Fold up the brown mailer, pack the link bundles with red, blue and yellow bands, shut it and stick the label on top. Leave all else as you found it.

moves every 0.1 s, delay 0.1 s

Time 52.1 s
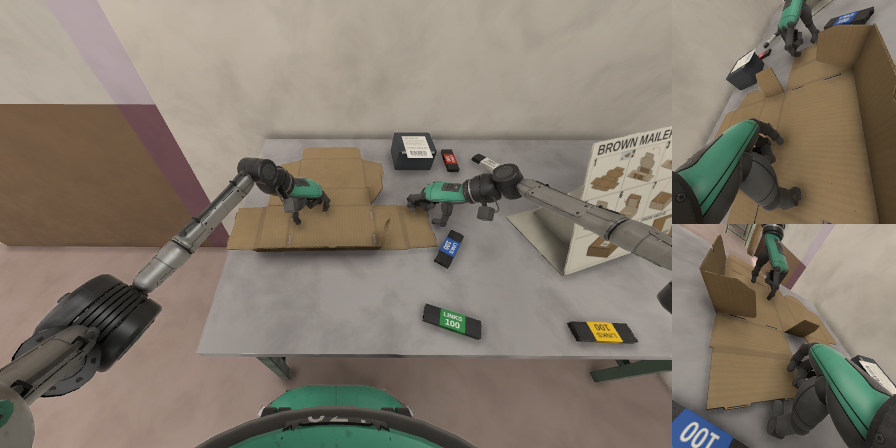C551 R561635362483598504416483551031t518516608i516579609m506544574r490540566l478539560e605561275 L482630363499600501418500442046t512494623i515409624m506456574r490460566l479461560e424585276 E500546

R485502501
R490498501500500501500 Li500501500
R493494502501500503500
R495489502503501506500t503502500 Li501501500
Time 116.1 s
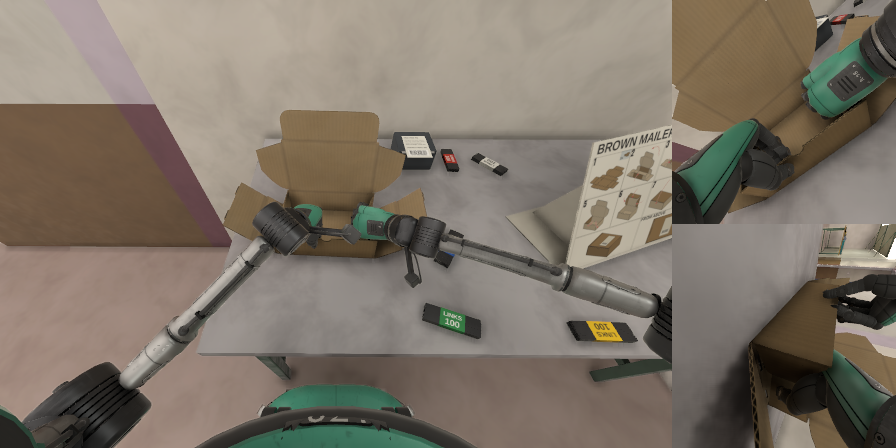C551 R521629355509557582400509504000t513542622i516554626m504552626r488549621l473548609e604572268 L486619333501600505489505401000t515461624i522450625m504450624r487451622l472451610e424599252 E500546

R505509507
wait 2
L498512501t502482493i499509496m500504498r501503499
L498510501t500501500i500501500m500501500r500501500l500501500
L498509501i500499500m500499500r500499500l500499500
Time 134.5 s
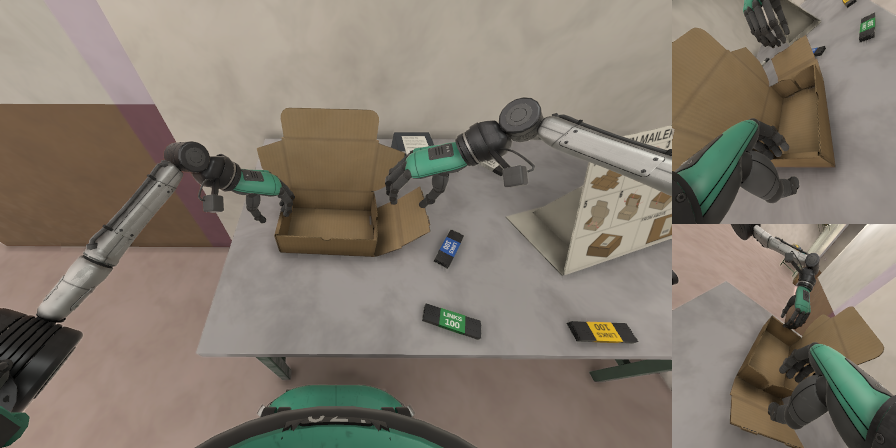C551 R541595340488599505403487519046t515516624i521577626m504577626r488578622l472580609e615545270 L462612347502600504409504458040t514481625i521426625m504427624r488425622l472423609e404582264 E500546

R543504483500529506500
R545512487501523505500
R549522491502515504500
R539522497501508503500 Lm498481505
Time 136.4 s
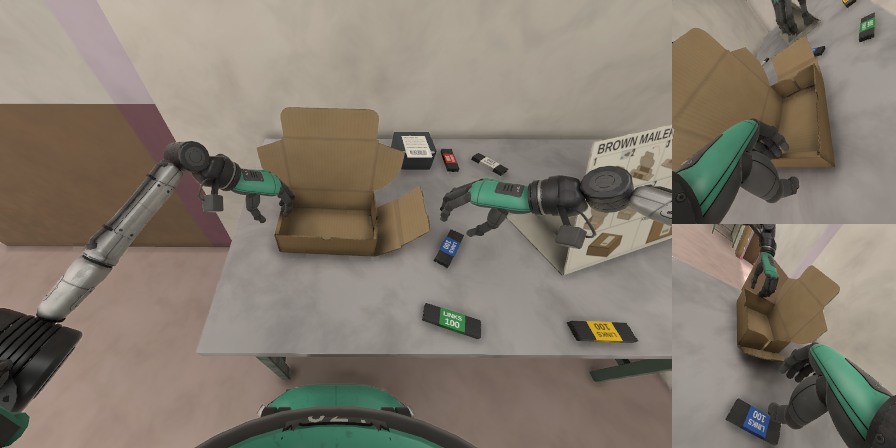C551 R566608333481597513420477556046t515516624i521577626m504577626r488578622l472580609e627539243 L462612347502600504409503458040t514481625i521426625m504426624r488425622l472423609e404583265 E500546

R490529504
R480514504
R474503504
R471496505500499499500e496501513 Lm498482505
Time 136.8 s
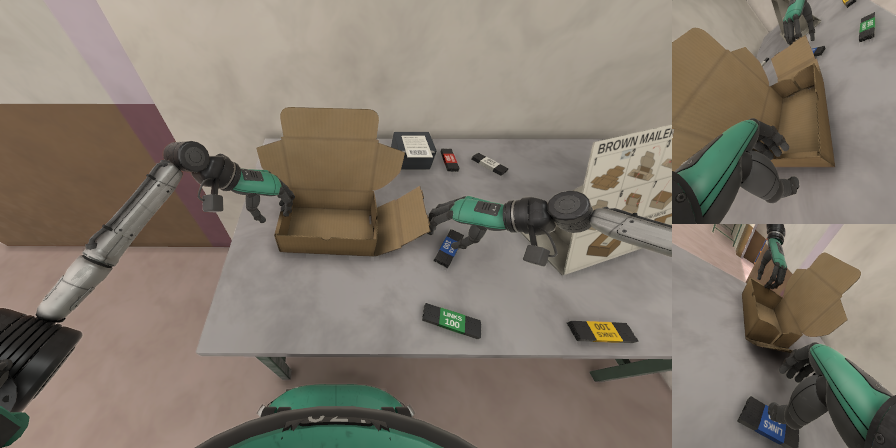C551 R560617334481597513420477556046t515516624i521577626m504577626r488578622l472580609e625544249 L462612347502600504409503458040t514481625i521426625m504426624r488425622l472423609e404583264 E500546

R472493505500497499500e496499514
R473491507499494499500
R474490507498492499500
R475488510498490498500
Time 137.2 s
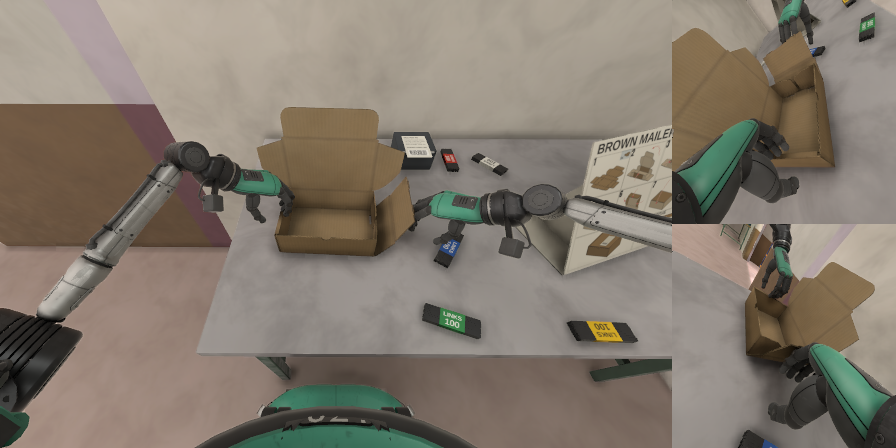C551 R549614335482598511416479550046t515516624i521577626m504577626r488578622l472580609e623545255 L462612347502600504409503458040t514481625i521426625m504427624r488425622l472423609e404583265 E500546

R475487511498489497500
R475488512498486496500m500500499
R476489513498485495500 Lm499482506
R476490514498483495500
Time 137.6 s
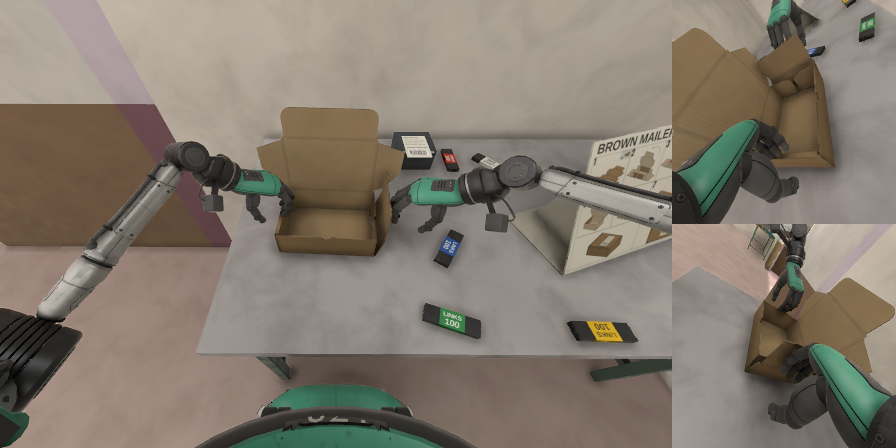C551 R540609338485599506408483536046t515516624i521577626m504577625r488578622l472580609e619546263 L462612347502600504409503458040t514481625i521426625m504427624r488425622l472423609e404583265 E500546

R477493513498484495500m500501500
R484496510499489497500
hold
hold
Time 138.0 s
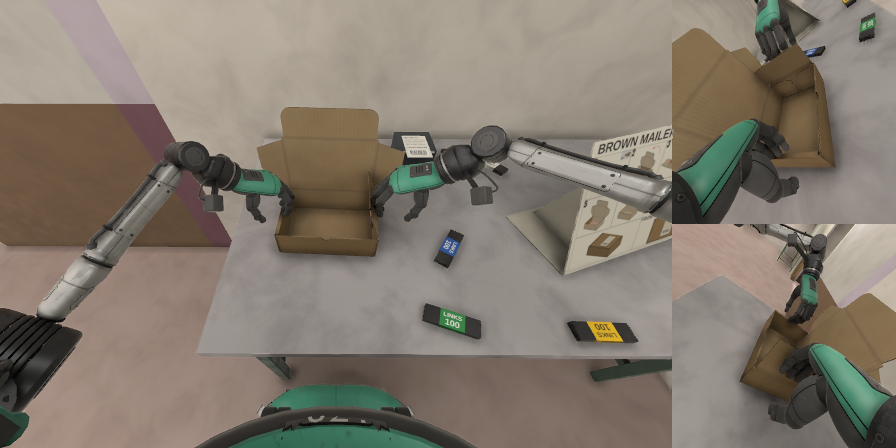C551 R533606341489599502402489519046t515516624i521577626m504577625r488578622l472580609e611548274 L462612347502600504409503458040t514481625i521426625m504427624r488425622l472423609e404583264 E500546

Rm500502501
R498502503500499499500
R491501507499493497500
R482501511499487495500
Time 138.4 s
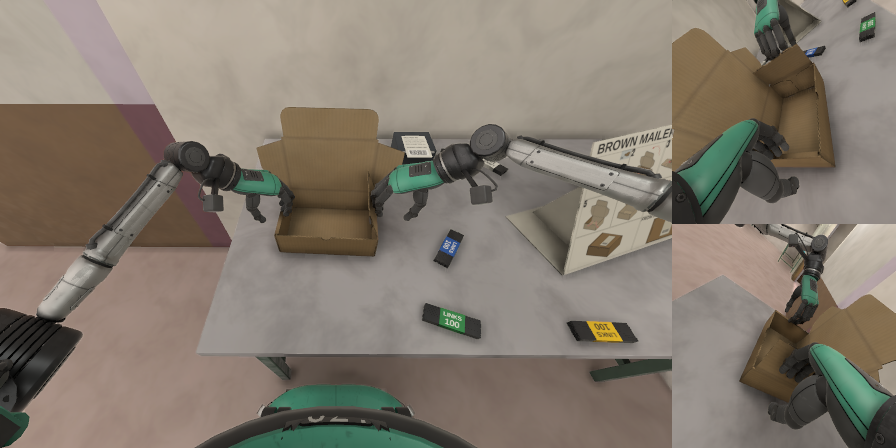C551 R532606342491600502402491516046t515516624i521577626m504577625r488578622l472580609e610548276 L462612347502600504409503458040t514481625i521426625m504427624r488425622l472423609e404583265 E500546

R475503512499487494500
R473508510499491494500e474499525
R474514507499495495500m500503500
R477519504500498497500m500503500
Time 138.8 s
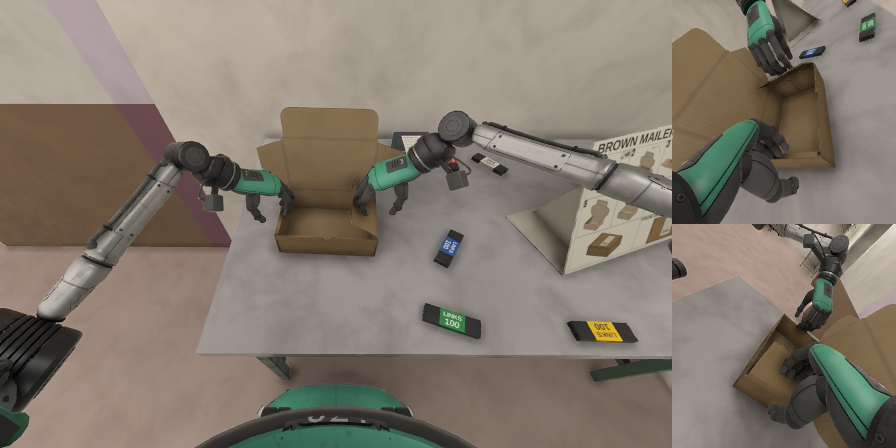C551 R523608345498600500400498502044t515516624i521575625m504577625r488578622l472580609e600548285 L462612347502600504409503458040t514481625i521426625m504427624r488425622l472423609e404583265 E500546

R483525503500500498500i500503500 Lm498482505
R491528503
R500529503i500503500 Lm498481505
R506530502i500503500
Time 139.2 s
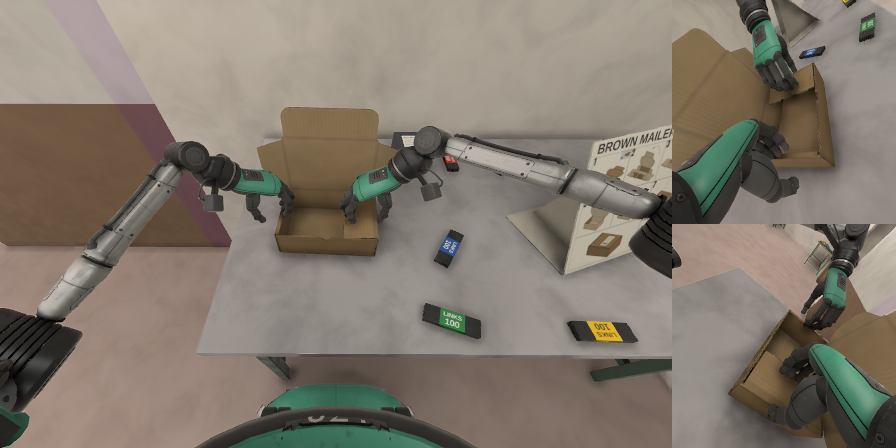C551 R518616345500600500400500502050t514513624i521577625m504579625r488578622l472580609e596551287 L462612347502600504409503458040t514481625i521426625m504427624r488425622l472423609e404583265 E500546

R510525502t501505500i500498500r500496500l500496500
R513519502t501507499i500495500m500498500r500495500l500495500
R513515502
R511513502t500498500i500499500r500504500l500503500
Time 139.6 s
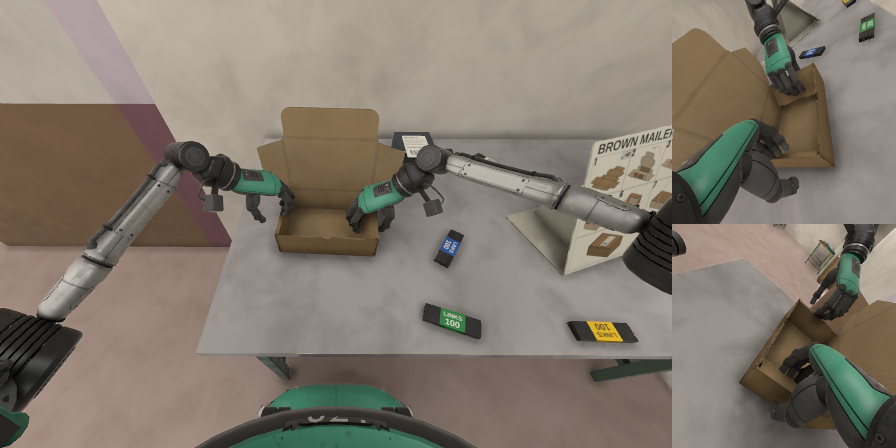C551 R523625345500600500400500502041t516521624i521577625m504578625r488574622l472575609e597556285 L462612347502600504409503458040t514481625i521426625m504426624r488425622l472423609e404583265 E500546

R507509502
Ri500501500r500505500l500504500
Rr500501500
R500502503m500500501 Lm498482505
Rt500503500r500497500l500496500
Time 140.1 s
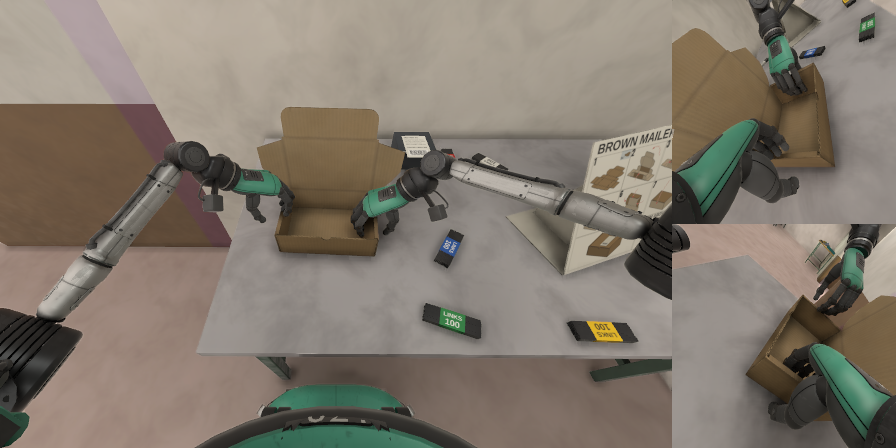C551 R525627345500600500400500502046t515517624i521578625m504578625r488578622l472580609e597557285 L462612347502600504409503458040t514481625i521426625m504426624r488425622l472423609e404583265 E500546

Rt500505500r500495500l500494500
Rm500500499r500495500l500494500 Lm499482505
Rt500504500r500495500l500494500
Rt500503500r500501500l500495500
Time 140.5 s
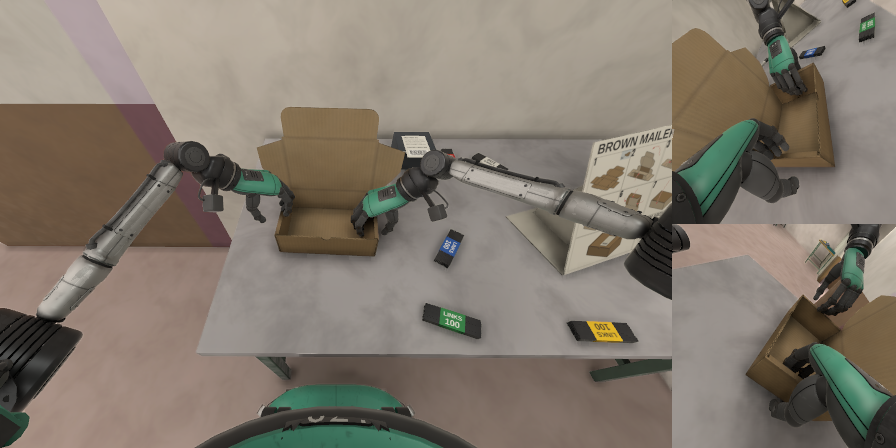C551 R525627345500600500400500502042t515521624i521578625m504578625r488575622l472574609e597556285 L462612347502600504409503458040t514481625i521426625m504426624r488425622l472423609e404583265 E500546

Rt500503500r500501500l500495500
Rt500503500l500495500
Rt500503500l500495500 Lm498483505
Rt500503500l500501500
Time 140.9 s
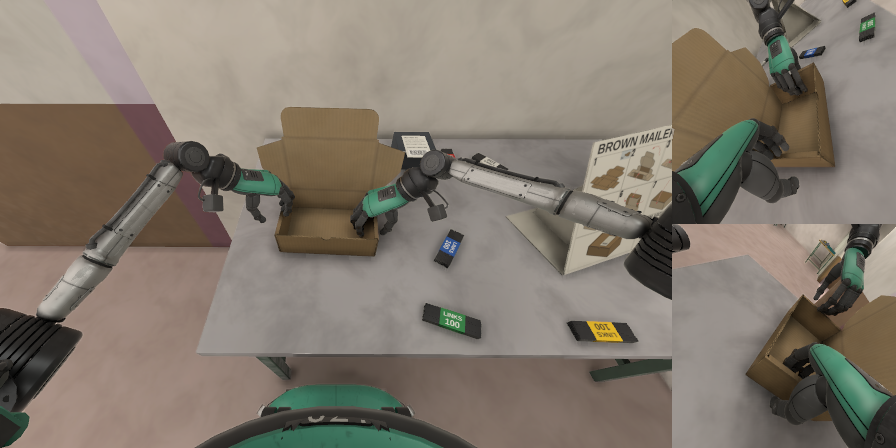C551 R525627345500600500400500502039t515525624i521578625m504578625r487576622l472568609e597556285 L462612347502600504409503458040t514481625i521426625m504426624r488425622l472423609e404583265 E500546

Rt500503500l500501500
Rt500503500
Rt500503500
hold
Rt499502500
Rt499502500
